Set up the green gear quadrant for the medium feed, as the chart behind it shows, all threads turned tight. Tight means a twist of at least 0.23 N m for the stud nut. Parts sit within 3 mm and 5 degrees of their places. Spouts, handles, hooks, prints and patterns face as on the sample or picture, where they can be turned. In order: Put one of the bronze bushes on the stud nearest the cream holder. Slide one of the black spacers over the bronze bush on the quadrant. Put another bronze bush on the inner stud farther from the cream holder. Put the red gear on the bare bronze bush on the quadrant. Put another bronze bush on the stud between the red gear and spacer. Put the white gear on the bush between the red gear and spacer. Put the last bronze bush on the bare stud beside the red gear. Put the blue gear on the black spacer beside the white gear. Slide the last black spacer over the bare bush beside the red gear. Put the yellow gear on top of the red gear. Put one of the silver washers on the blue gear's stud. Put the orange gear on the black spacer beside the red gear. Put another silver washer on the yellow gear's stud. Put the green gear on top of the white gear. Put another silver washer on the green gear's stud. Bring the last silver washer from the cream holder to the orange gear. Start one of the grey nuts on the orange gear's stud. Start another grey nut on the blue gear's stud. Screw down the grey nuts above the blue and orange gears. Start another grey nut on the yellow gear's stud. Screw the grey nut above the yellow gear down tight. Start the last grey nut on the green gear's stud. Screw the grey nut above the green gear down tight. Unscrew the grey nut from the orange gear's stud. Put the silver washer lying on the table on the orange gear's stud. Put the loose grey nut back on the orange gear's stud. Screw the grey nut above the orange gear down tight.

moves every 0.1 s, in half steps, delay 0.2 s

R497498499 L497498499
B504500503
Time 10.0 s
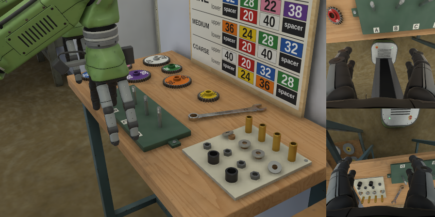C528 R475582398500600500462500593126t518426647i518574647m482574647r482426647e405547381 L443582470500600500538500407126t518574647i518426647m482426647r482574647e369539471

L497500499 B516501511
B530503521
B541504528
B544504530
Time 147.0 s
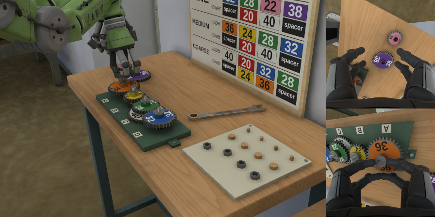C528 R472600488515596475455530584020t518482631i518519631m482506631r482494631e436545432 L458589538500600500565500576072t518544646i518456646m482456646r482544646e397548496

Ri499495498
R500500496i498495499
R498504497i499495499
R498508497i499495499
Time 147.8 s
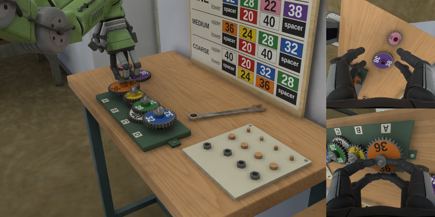C528 R473602488515596475455530584020t519482631i518518630m482506631r482494631e436545432 L458589538500600500565500576072t518544646i518456646m482456646r482544646e396548496

Rt499505498i499496500m500495497r500505497
Ri499496500r500506497
Rt500506497i499495500m500494497 Lt500501500
Ri499495500 Lt500505501i500495501m500495501r500505501
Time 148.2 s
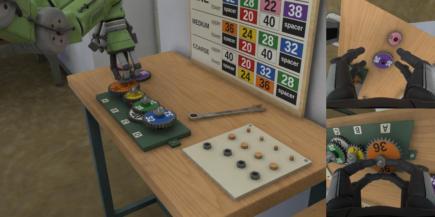C528 R472602488515596475455529584019t518482631i518517629m482506631r482494631e436546432 L457589538500600500565500576072t518544646i518456646m482456646r482544646e397548496

Ri499496500 Lt500514502i500486502m500486502r500514502
Ri498496500 Lt500520502i500476501m500477501r500523501
Ri498496500 Lt500523499i500475499m500476499r500524499
Ri498496500 Lt500515499m500483498r500517498
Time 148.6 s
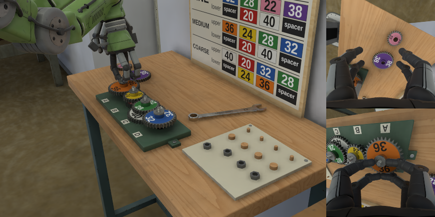C528 R472602488515596475455529584019t518482631i518517629m482506631r482494631e436546432 L457589538500600500565500576098t518557648i518443648m482443648r482557648e397548496

Ri498496500 Lt500510499
Rm500495497 Lt500506499
Rr500505497 Lt500503499
R499498498500500500500 Lt500500499m500499500r500501500
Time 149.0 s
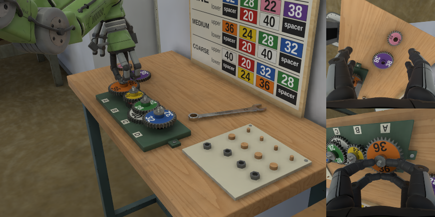C528 R473602488515596475455529584019t518482631i518517629m482506631r482494631e436546432 L457589538500600500565500576126t518574647i518427647m482427646r482573646e397548496

Rt500506496
Rm500496497
R500500496r500504497
Rt500505497m500497497r500503497 Lt500497500i500502500m500502500r500498500
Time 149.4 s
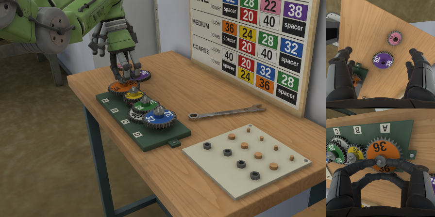C528 R473602488515596475455529584019t518482631i518518630m482506631r482494631e436545432 L458589538500600500565500576126t518574646i518427647m482426646r482574646e397548496

R500502496t500502499i500498500m500500499r500500499 L499498498500496500500t500492500i500507500m500508500r500492500
Rt500499500i500499500m500502500r500497500 L499498498500492500500t500487500i500512500m500513500r500488500
Rt500499500i500501500m500503501r500497501 L499498498500476500500t500489500i500512500m500512500r500488500
R501498495t500498500i500502501m500504501r500496501 L501496497500456500500t500492500i500511500m500512500r500489500
